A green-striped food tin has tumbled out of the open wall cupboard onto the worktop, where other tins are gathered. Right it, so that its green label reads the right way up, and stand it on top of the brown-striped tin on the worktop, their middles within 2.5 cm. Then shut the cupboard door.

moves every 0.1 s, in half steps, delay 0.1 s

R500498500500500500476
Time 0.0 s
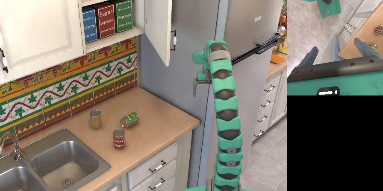C532 R578723599501600499400501502110e580664541

R493504505498498502500
R481516515495496503500
R465532534493492505500
R449546553491488506500
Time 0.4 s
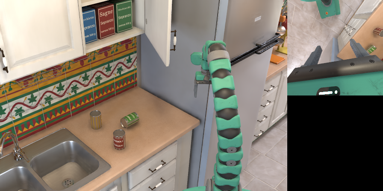C532 R576725601499600497400499500086e580665543

R440556568488486510500
R437560573488488510500
R439558574490490510500
R438556576490492510500
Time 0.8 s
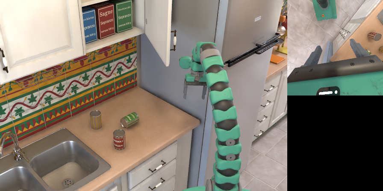C532 R564737615495599488401494491086e577670561

R440556578492494511500
R440556580494496509500
R438556576494500509500
R438556578494502509500
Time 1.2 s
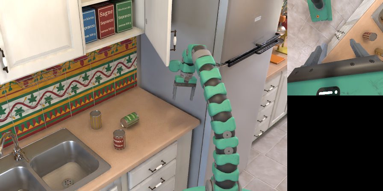C532 R551749631490598481402487488086e574680584

R438558576497504507500
R438558576498508508500
R437560573498510508500
R435560573501514506500
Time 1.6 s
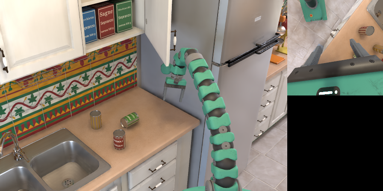C532 R538761647484596478402482492086e570694603

R433562571503516505500
R432562568505518505500
R430562568507522505500
R428566565509526506500
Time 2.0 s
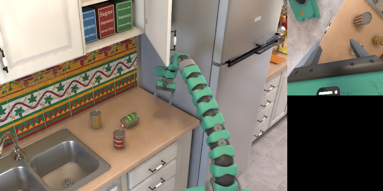C532 R524774661479596481402479502086e564710619

R425566561511530504500
R423566558513532505500
R425566553515534505500
R428568547516536503500
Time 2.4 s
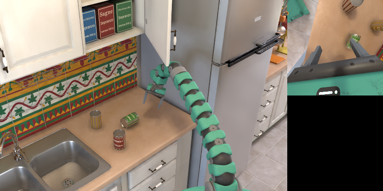C532 R508788674474596492405476521086e556724626

R429562539518538501500
R432556536520538502500
R437552530522536502500
R442554527522536502500
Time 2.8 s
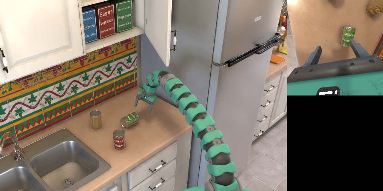C532 R494802682473596510414471542086e545731625

R444550524522536502500
R449546523522536502500
R454544526520534502500
R458540526520532502500
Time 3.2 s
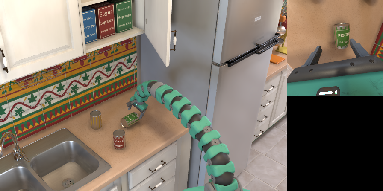C532 R483814687477593530427464558086e533737620

R467532522518526501500
R479522516514518501500
R492508511508512502500
hold
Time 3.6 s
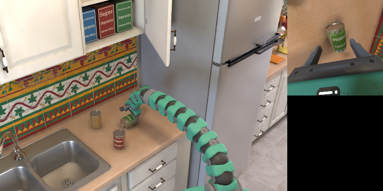C532 R477821691483589542437457565086e525745618

hold
R500496500
hold
hold
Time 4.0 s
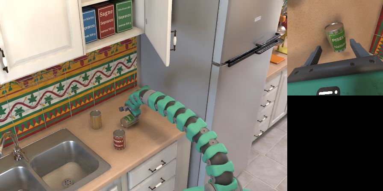C532 R477821692483589543438456565086e524746618

hold
R500494498
hold
R500494498
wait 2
R496518511
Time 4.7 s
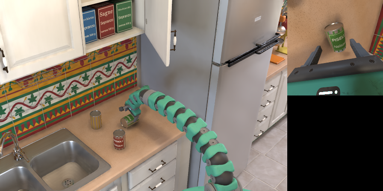C532 R477820692483588543438456565086e524745617

R491540523500498498500
R488558530
R488562528
R489552526
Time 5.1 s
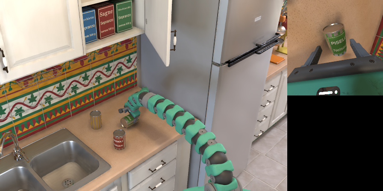C532 R475827696483589543437457565086e523755622

R491544523
R495530513
R495518507
R497506504
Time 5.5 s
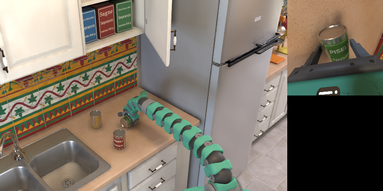C532 R473837701483589543437457565086e522770626

hold
hold
R500496498
R500498498500500500460
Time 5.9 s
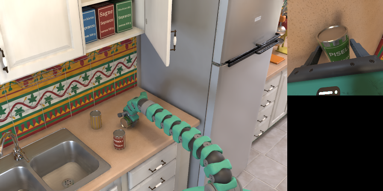C532 R473838701483589543437457565086e521772626

R500496498500500500460
R500496498500500500460
R500496498500500500460
R500494498500500500490
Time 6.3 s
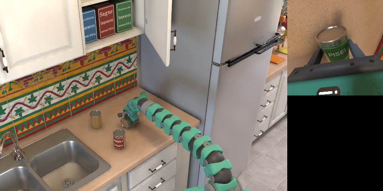C532 R473838701483589543437457565073e521772626

R500482490498500502490
R500462480495500505490
R495436464487498514500
R491420451478496520500
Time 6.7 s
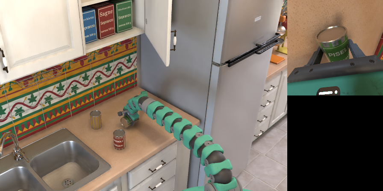C532 R473834699481589540439457566073e523768625

R486416446471496523500e541446508
R482422444471494525500e544460513
R481430443468494526500e542470514
R482430444468494526500e540474514
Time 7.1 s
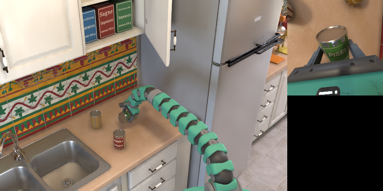C532 R470820688465591521444461573073e530755627

R481438441469492524500e536484515
R485444442471492525500e538488516
R485450442469492524500
R485452442469492524500
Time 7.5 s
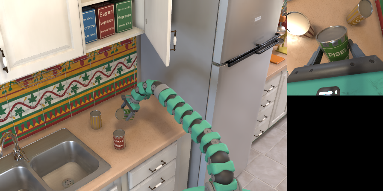C532 R466808676448586500447468578073e538750629

R485456442468492526500
R487458442468492526500
R488462445469490524500
R490466447469490524500
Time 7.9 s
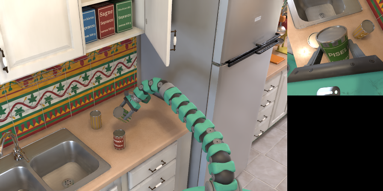C532 R463799665434573479448476582073e545750632

R492470449469490524500e525534517
R492476447469490524500e523538517
R492482449469490523500e520544514
R495482452469490524500
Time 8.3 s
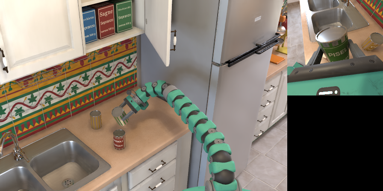C532 R461795655426554460446486583073e550756635

R496488456469490524500
R497496461467490524500
R499506465469490523500
R499512471472492519500
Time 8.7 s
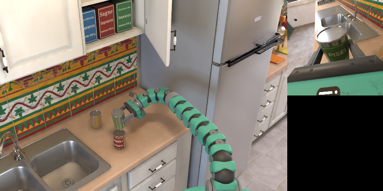C532 R460794647422530446442495581073e553767638

R500518480481494513500
R500522488491496506500
R501510494
hold
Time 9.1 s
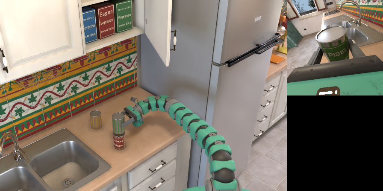C532 R460798643422518440439500579073e553779640

R500496498
hold
hold
hold
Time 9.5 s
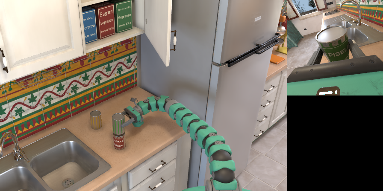C532 R460798643422518440439500579073e553780640

hold
R499494496
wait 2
R502496500
hold
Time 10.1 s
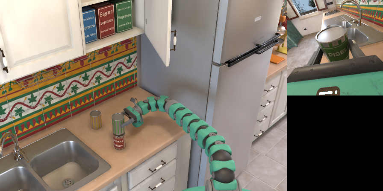C532 R460798643422518440439500579073e553779639

R500498498
R500502500498500502500
R500506502
R502508502
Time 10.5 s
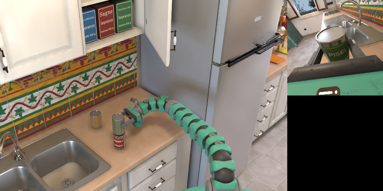C532 R460799643422518440439500579073e553780640

R500506500
R502506502
R500506502
R502506500
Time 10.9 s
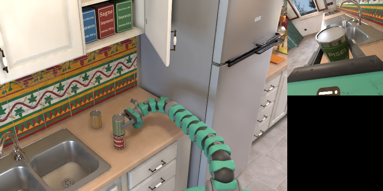C532 R460801644422517440439500579073e553783640

R500504500
R500502498
R500502498
R500496498
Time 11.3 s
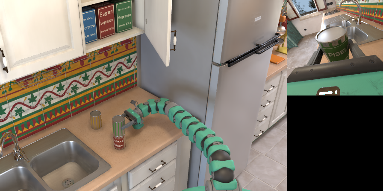C532 R460803644422517440439500579073e553785640

hold
hold
hold
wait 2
R500496498500500500522
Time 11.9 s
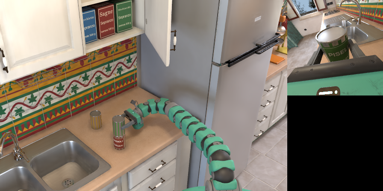C532 R460803644422517440439500579073e553785640

hold
hold
hold
R500498498
hold
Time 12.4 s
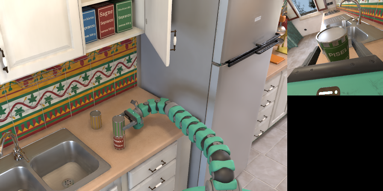C532 R460803644422517440439500579095e553785640

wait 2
R511492506
R525486517
R548478534500502500500
R565470545500504498500
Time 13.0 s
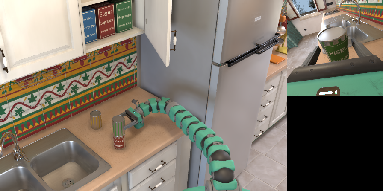C532 R462802646422517440439500580095e554784641

R581460555501508496500
R585454553501512494500
R588446550501514494500e574434506
R587440544501514494500e571426502
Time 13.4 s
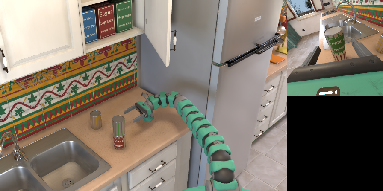C532 R478795657419519445444502583095e566775645

R585438537505512495500e564420496
R585430533507512493500e564414486
R582428528509512494500
R581422526511512496500
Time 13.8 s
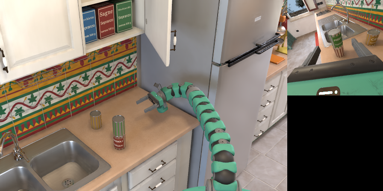C532 R496783666415524454453502588095e580758644

R576420519513512496500
R574414517515512497500
R567410511518510500500
R562406508522510500500
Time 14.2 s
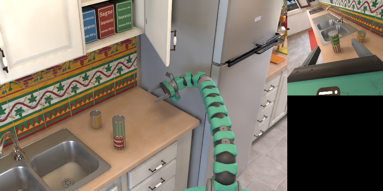C532 R512766671411530465462494592095e592740638

R556402503524510501500
R552396496526510503500
R544394492528510503500
R534390490531508506500
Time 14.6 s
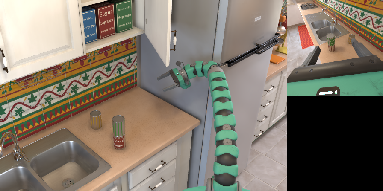C532 R524747672409534477469478593095e600722629

R525388485533508508500
R520388483533508508500
R512386478535508511500
R507382477537506511500
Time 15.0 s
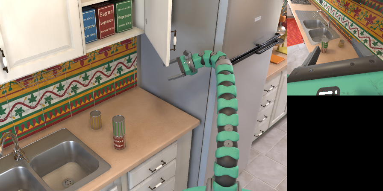C532 R530724670406533491476456587095e604705617

R505384474536506513500
R503384474536506515500
R503384474534506515500
R507382477534506515500
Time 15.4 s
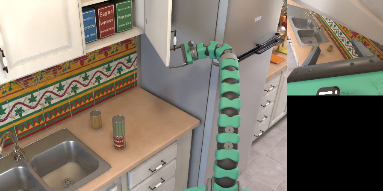C532 R532700665403525503485433573095e604693604

R514386480532504514500
R521400488528504516500
R521428496520504512500
R517452497513502509500
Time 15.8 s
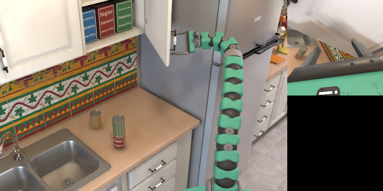C532 R534677662402514511495417556095e606687597

R506476499
R504492503
hold
hold
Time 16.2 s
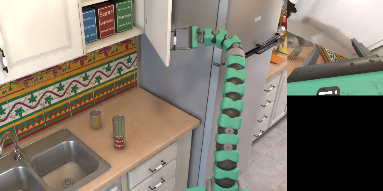C532 R536671662401510513498414551095e608686597

hold
hold
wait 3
R488500498500500500460
R476500495500500500460
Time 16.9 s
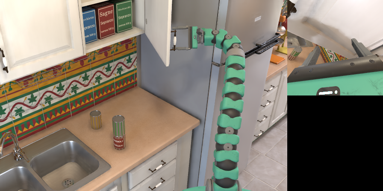C532 R536671662401509513498414551095e608686597

R466500495500500500460
R466498495500500500460
R464500495500500498460
R465500491500498498460
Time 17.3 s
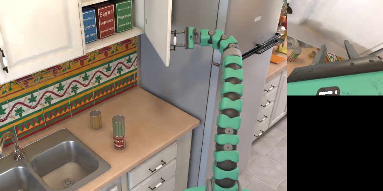C532 R531672661401509512498414551055e604686597

R467498490500498500471
R469498492
R467498492502502502500
R463496491504504503500
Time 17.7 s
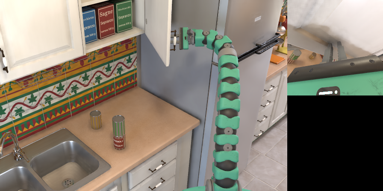C532 R524673660401510511497414551013e600685596

R457496490503506505500
R451496488503508505500
R445498491503508507500e453488468
R438498492503508507500
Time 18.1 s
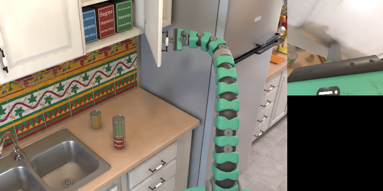C532 R515672658401507515502413550000e594683591

R438500496503508505500
R436496496505508505500
R436498502505510507500
R438498504505510507500
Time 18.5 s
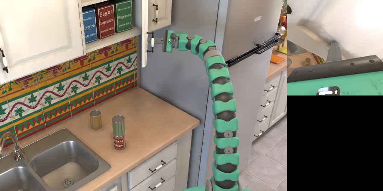C532 R502672658402502521508412547000e584681587

R439498509505510507500
R439498510505508507500
R440498515503508507500
R440498515503510507500
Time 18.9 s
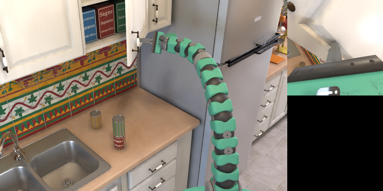C532 R489672659404496527516411543000e575683586

R441498519505510507500
R442496517507510507500
R445496522505510507500
R447494520505510505500
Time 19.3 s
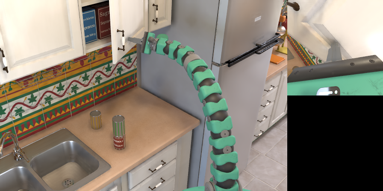C532 R477673663406491533522411539000e565686588

R455496524505508505500
R459500523505508505500
R465498522503508507500
R468492518503508505500
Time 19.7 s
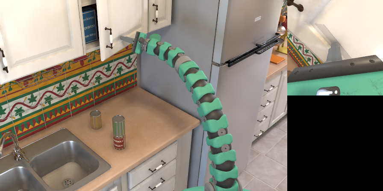C532 R467673668408487537527410535000e557690592

R472494519503506505500
R476498520503506505500
R476500518503504505500
R477494514504504503500
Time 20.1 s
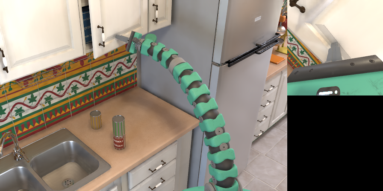C532 R461673673410484541531410532000e551694595

R481494513504504503500
R484496511502504502500
R485500513502504502500
R485498513
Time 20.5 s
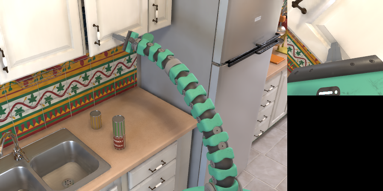C532 R456672675412481543533410529000e548697598

R490494510502502502500
R493494505502502502500
R496496501
hold
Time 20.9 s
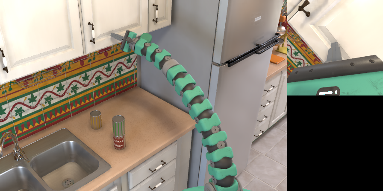C532 R454672678413480544535410528000e545700601

R500498500
hold
R503498496500500500540
R513498484500500500540
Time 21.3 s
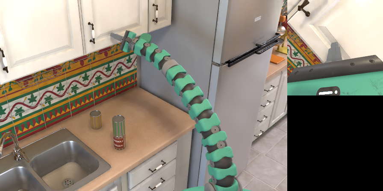C532 R454673678413480545535410528000e545701601

R527500468500500500540
R542500451498500498540
R552510443497500493540e537452426
R557512436496498491540e540452420
